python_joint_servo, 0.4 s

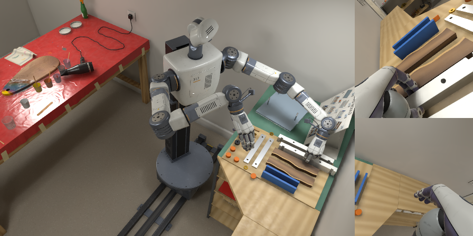R joints 102 30 -74 104 -110 98 -111, 552 -73 1222, 0 0 -100, 100 0 0, 96, tips 15 -12 123, 21 106 124, 4 106 125, -13 107 122, -28 104 102. L joints 72 39 -80 35 120 -69 -82, 671 365 890, 0 0 -100, -39 92 0, 24, tips 15 -25 124, 23 -64 125, 6 -64 125, -10 -40 63, -21 -39 56. Torso joints 739. Base. Camera 1120 -781 2296, -57 36 -74, 53 85 1
right.servo_j([1.787, 0.526, -1.291, 1.814, -1.918, 1.707, -1.930])
right.gripper.move(0.096)
right.move_thumb(0.015, -0.012, 0.123)
right.move_index(0.021, 0.106, 0.124)
right.move_middle(0.004, 0.106, 0.125)
right.move_ring(-0.013, 0.107, 0.122)
right.move_little(-0.028, 0.104, 0.102)
left.servo_j([1.251, 0.682, -1.390, 0.619, 2.100, -1.202, -1.432])
left.gripper.move(0.024)
left.move_thumb(0.015, -0.025, 0.124)
left.move_index(0.023, -0.064, 0.125)
left.move_middle(0.006, -0.064, 0.125)
left.move_ring(-0.010, -0.040, 0.063)
left.move_little(-0.021, -0.039, 0.056)
torso.move(0.739)
base.move(0.000, 0.000, 0.000)

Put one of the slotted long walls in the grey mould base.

right.servo_j([1.788, 0.527, -1.290, 1.816, -1.918, 1.708, -1.929])
left.servo_j([1.394, 0.855, -1.455, 0.929, 2.095, -1.209, -1.223])
left.gripper.move(0.009)
left.move_thumb(0.018, -0.058, 0.112)
left.move_index(0.021, -0.046, 0.119)
left.move_middle(0.005, -0.048, 0.118)
left.move_ring(-0.010, -0.040, 0.058)
left.move_little(-0.021, -0.039, 0.053)
